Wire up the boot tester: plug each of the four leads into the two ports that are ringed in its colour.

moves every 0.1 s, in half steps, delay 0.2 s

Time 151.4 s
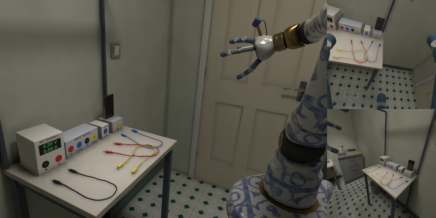C519 R567522470423541549560520578142t500418647i571541647m429541647e590491362

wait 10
R497502502t500506500i495497500m505497500
R495502503t500512500i490494500m510494500
R495502503t500511500i490494500m510494500
Rt500509499i491495499m509495499
Rt500506500i491495500m509495500
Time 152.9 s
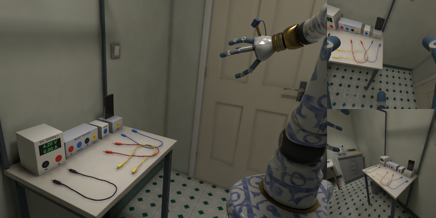C519 R567522470423541549560520577126t500429647i561535647m439535647e591491362

Rt500505500i490495500m510495500
Rt500506500i490494500m510494500
Rt500507500i490494500m510494500
Rt500508500i490494500m510494500 B502499501
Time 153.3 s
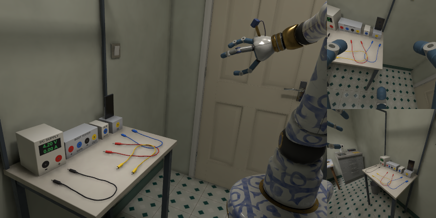C519 R567522470423541549560520577104t500437647i550529647m450529647e591491362

Rt500508500i490494499m510494499 B509495505
Rt500508500i490494495m510494495 B520490511
Rt500508500i490494490m510494490 B530485517
Rt500508500i489494487m511494487 B537482521
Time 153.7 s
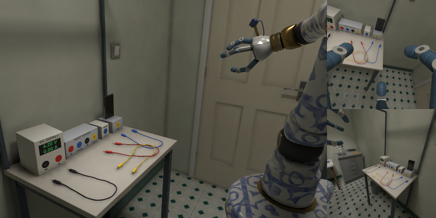C519 R562522472422540548559520578078t500447647i538522645m462522645e588491365

Rt500511496i490494491m510494491 B540481522
Rt500512491i490494495m510494495 B538481521
Rt500512489i491495499m509495499 B533484519
Rt500512490i495497499m505497499 B524488514
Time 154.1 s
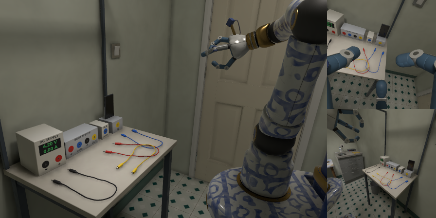C519 R542522480419541543554520582049t500460643i525514633m475514633e575491374

Rt500510494i495497500m505497500 B513494507
Rt500507497i496498500m504498500
R505498497t500505499
Rt500505500i498499500m502499500
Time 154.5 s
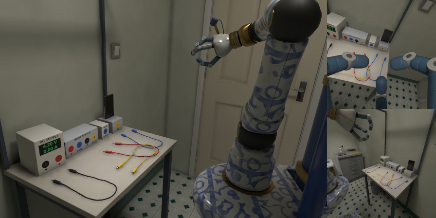C519 R534522483418541541551520583030t500473633i518510633m482510633e569491377

Rt500505500
Rt500502500i498499499m502499499
Rt500506497i492495495m508495495
Rt500501499i499499499m501499499
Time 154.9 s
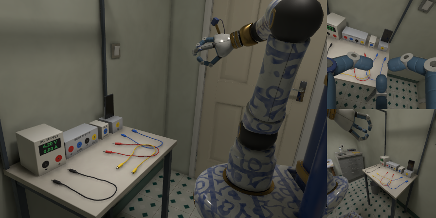C519 R534522482418541541552520583023t500478633i516509633m484509633e569491377

Rt500505498i494497497m506497497
Rt500500502i504502503m496502503
Ri504502502m496502502
R500502500
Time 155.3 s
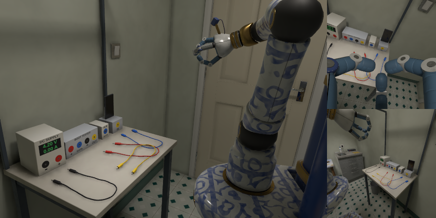C519 R534522482418541541552520583013t500482631i511507630m489507630e569491377

R497508504496500497500
R493518508489498496500e512494514
R488530511483498493500e523490524
R485542514478498489500e528486533
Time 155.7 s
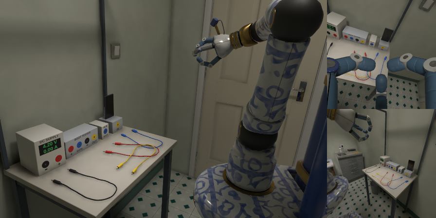C519 R533524483419543539551522583021t500481633i516509632m484509632e570490379

R480554517476498483500e527484545
R471568522471498479500e527482558
R464578523470498472500e523484571
R456586524473496469500e514486580
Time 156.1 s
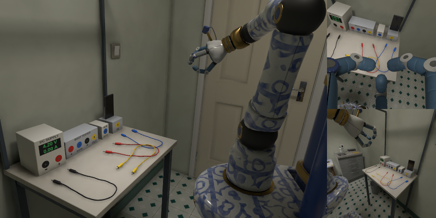C519 R529536486424559528553531579021t500481633i516509632m484509632e576487389

R447592525477496464500e502490587
R436598524482498460500e488492591
R423600521490496458500e470498591
R410600517499494458500
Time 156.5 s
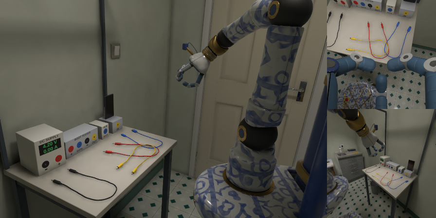C519 R519557491442580513559530575021t500481633i516509632m484509632e577484408

R394598511510492461500
R378594499517488467500e413520562
R361592483524484472500e397526544
R347588464528480481500e388534523
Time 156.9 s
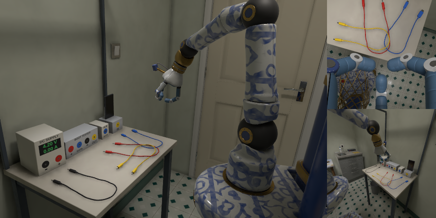C519 R497578494467593514560510580021t500481633i516509632m484509632e562487425

R339584443530474489500e387540503
R340580420529470496500e388544483
R342576396528468502500e394548464
R352572376523466506500e405550450
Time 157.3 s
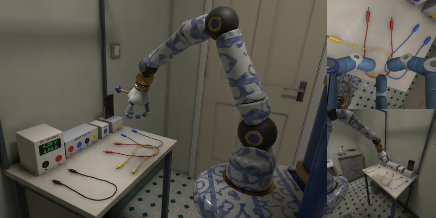C519 R468595486474593526547488588021t500481633i516509632m484509632e543493429

R368568363518464509500e418550441
R387564358514464511500e431546434
R408558358510466511500e444544434
R431552369505470511500e459538438
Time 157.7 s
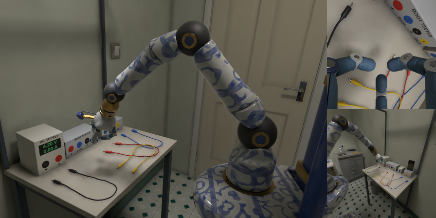C519 R434612456462587532521474594021t500481633i516509632m484509632e518507416

R451544386502474508500e470534446
R464534408501478506500e478526457
R478524435500484504500e487518471
R489512465e494510483
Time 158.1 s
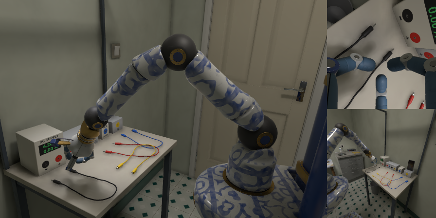C519 R421621431452583526504472596021t500481633i516509632m484509632e511515404

R498504487e497502495
Re501498502
hold
hold
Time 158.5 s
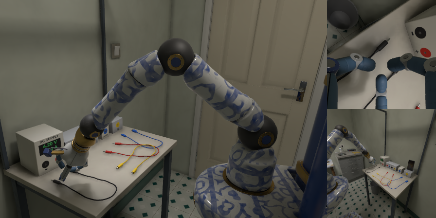C519 R420623427450583525501472596021t500481633i516509632m484509632e510516402

hold
R496502502
R485514505
R473528509
R468542512500498500500
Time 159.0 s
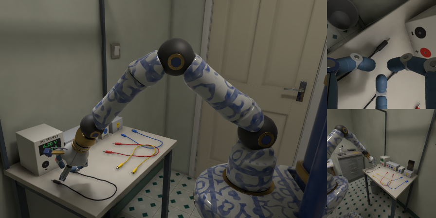C519 R419624427450583524501472596021t500481633i516509632m484509632e509517402

R468546512
R478542509
R488534504
R496522502501500502500
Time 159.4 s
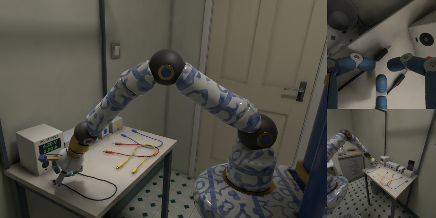C519 R413633429450583524500472596021t500481633i516509632m484509632e503526405

R500512500
R502506499
hold
hold
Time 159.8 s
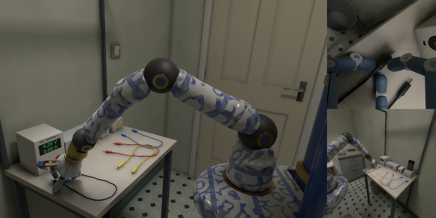C519 R412637429450583524500472596021t500481633i516509632m484509632e501529403

R500500500
R500502500
R500504500
R500504500
R500504500
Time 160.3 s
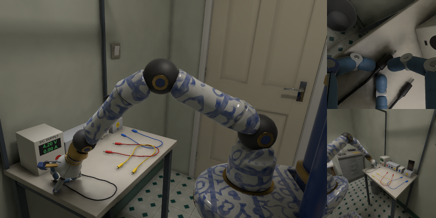C519 R412638429449583524500472596021t500481633i516509632m484509632e501529403

R500500500
hold
hold
Rm499500501
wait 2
R499500498t500506499i496498500m504498500
R498502496t500506500
Rt500505500i496498500m504497500
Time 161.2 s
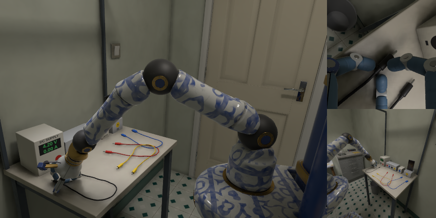C519 R412638429450583524500472596021t500481633i516509632m484509633e501529403

R499502498t500504500i496498500m504497500
R500502500t500504500i496498500m504497500
Rt500504500i496498500m504497500
R500502500t500505500i500501500m500499500
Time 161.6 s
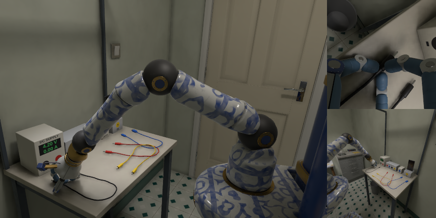C519 R412638429450583524500472596009t500488633i511506633m489507633e501530403

Rt500501498i497499498m503498497
Rt500503497i496497497m506496495
Rt500504497i494496497
R500500500m507496496
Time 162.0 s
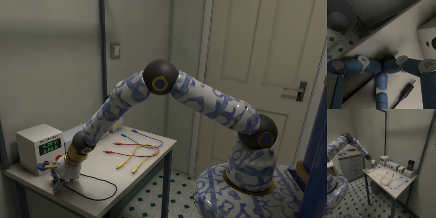C519 R412638429449583524500472596006t500490633i510506632m490506633e501530403

R498496501t500505497i495497498m508495495
R499486503501500502500t500506496
R497476504503502505500i496498498m508494494
R493472508505508511500
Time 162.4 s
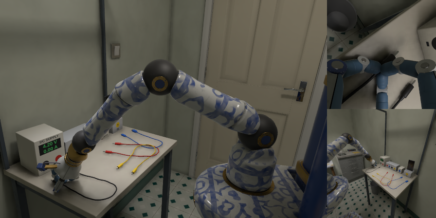C519 R411637429449583524500472596002t500491633i506503630m492506633e501529402

R489472514508512516500t500506496
R483472520508518516500
R476472523508522512500i496497498
R472484525505518506500t500507495i495497497m509493493
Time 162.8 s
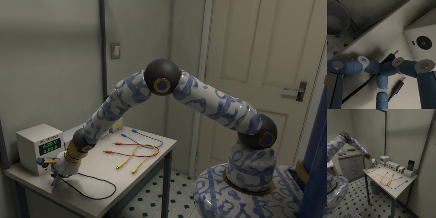C519 R410632432444577531509468594001t500491633i505503630m492506633e503530393

R475498522502510504500i496497497m508494493
R487502514t500506496i496498498m508494494
hold
hold
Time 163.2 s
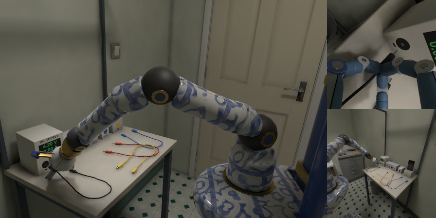C519 R404629437445574539521467592001t500491633i505503630m492506633e501534392

R500500500
hold
R500500500
hold
hold
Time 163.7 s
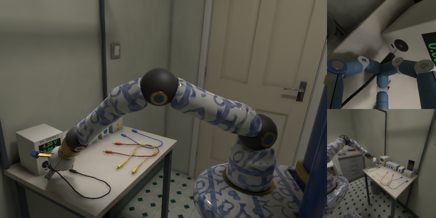C519 R404629437445573539521466592001t500491633i505503630m492506634e501534392

hold
hold
hold
hold
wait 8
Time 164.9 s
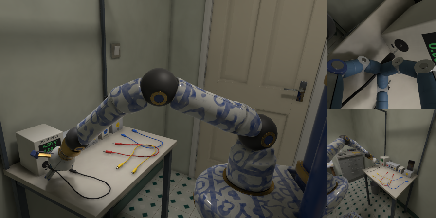C519 R404629437445573539521466592001t500491633i505503630m492506634e501534392

R496500505498502496500
R489498510496502493500
R488498513495502494500
R490498512495500496500
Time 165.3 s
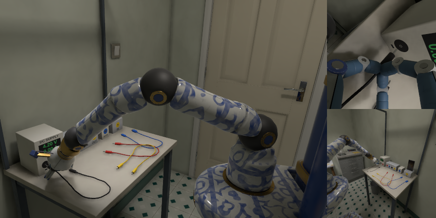C519 R403629438447575539521467592001t500491633i505503630m492506634e500534395

R493500508
R495504507
R496504505
R496500505
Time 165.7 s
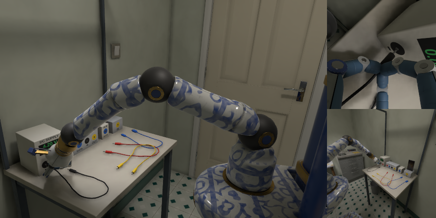C519 R401629440449577538520468593001t500491633i505503630m492506634e499535400

R496498505
R495498503
R495498503
Rt500507495m508493493
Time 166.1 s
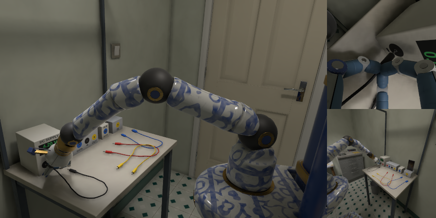C519 R400629440449577537520468593001t500491633i505503630m492506634e498535401

Rt500508495i495497496m509493492
Rt500509494i494496495m510492491
Ri493496495m511492491
Rt500507495i496498497m508494493
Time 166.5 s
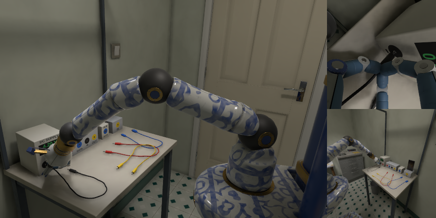C519 R400629440448577537520468593001t500491633i505503630m492506634e498535402

hold
hold
R496500505
R490500507t500509494i493496495m511492491
R488500511t500511492i490494492m514490487
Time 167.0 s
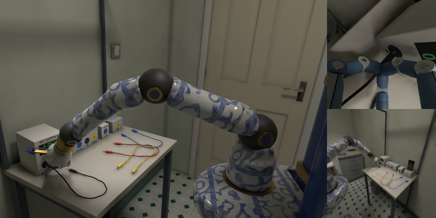C519 R400629441448577538520468593001t500491633i505503630m492506634e498535402

R486498512t500513491i489493491m516489486
R485498514t500514490i487492489m517488484
R484500517t500515489i487492488m518488483
R487500513
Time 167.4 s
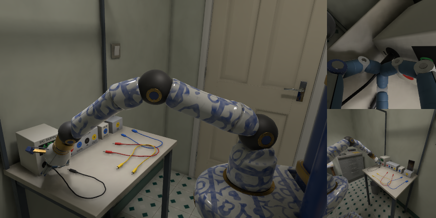C519 R399629442449577537520468593001t500491633i505503630m492506634e498537403

hold
R496500506
R504500500
R509500495i487492488
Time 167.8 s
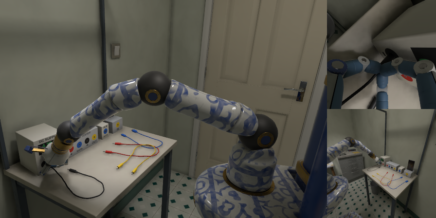C519 R397629443449577537520468593000t500491633i505503630m492506634e497538405

R512500492
R510498493i486492488m518487482
R508498494i486491487
hold
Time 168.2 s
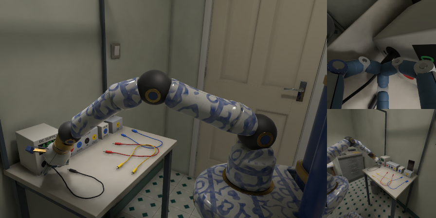C519 R398629442448577538520468593000t500492633i505503631m493507634e497537403

hold
R504500495m517487483
R506498495t500509492i491495491m511491487
R509496491t500498497i502501498m500497495
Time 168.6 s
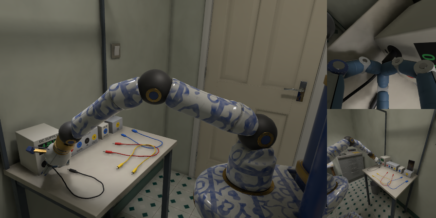C519 R399629442448577538520468593000t500492633i505503631m494507634e498536403

R511494490t500490499i509505501m491502499
R511490490t500488501i510506502m489504501
R511484495t500492501
R515474495t500497501m496502501
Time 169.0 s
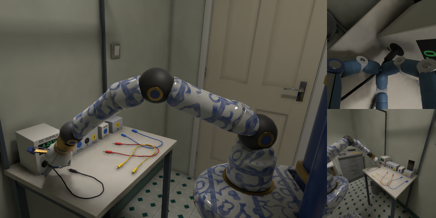C519 R401628440448577538520468593013t500484632i512507631m488507632e499534401

R526466494501498502500
R549468504505492504500
R573476519506486508500
R589486529504480503500
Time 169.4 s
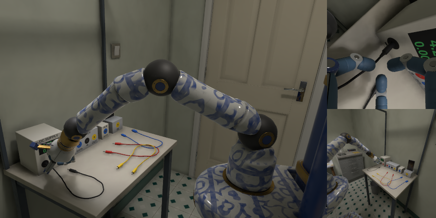C519 R407622440446575537518467593021t500481633i516509632m484509633e504526397

R591496534499478494500
R578506534492480484500
R557512527489484479500
R522518518492490484500
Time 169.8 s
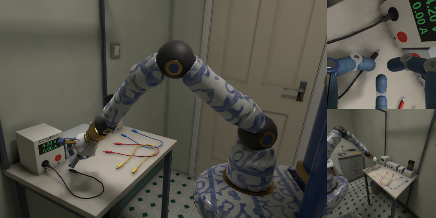C519 R426621446443578528503468595021t500481633i516509632m484509633e512514404

R497524508495496491500
R492520502
hold
hold
